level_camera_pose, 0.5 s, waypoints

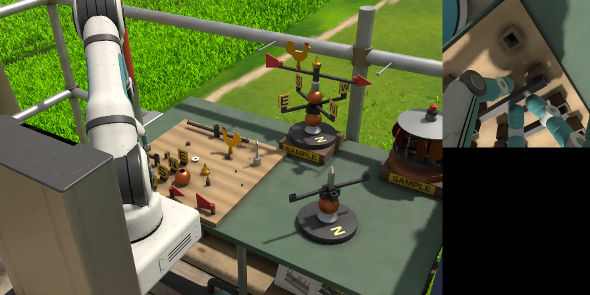R -327 853 1276, 0 100 0, 57 0 82, 20, tips 0 -18 147, 113 -37 129, 11 15 147, -11 15 147, -113 -36 129. Base. Camera 901, -3 54 84, 100 5 0
R418713569500600500557500582020t500500500i500500500m500500500r500500500l500500500 B500500500

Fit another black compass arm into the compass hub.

R418713569500600500557500582000t500510500m494491500r506492500
